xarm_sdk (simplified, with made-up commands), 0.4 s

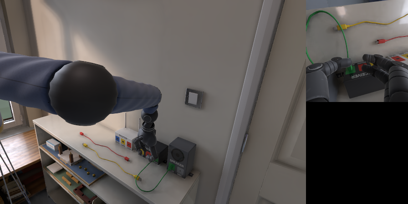R 663 -544 73, 11 16 -98, 8 98 16, 26, tips 0 -25 159, 15 23 160, -15 23 160. Camera 111 -1080 652, 69 64 -34, 69 -72 6
arm.set_servo_cartesian([662.8, -543.6, 72.6, 170.5, 5.7, 174.7])
arm.set_gripper_position(143)
arm.move_thumb(0.0, -24.9, 158.5)
arm.move_index(15.2, 23.2, 160.2)
arm.move_middle(-15.2, 23.3, 159.9)

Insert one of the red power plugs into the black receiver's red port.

arm.set_servo_cartesian([642.5, -501.6, 79.3, 174.9, 8.7, 149.7])
arm.set_gripper_position(165)
arm.move_thumb(0.0, -27.0, 158.4)
arm.move_index(15.2, 25.6, 160.2)
arm.move_middle(-15.2, 25.4, 159.8)
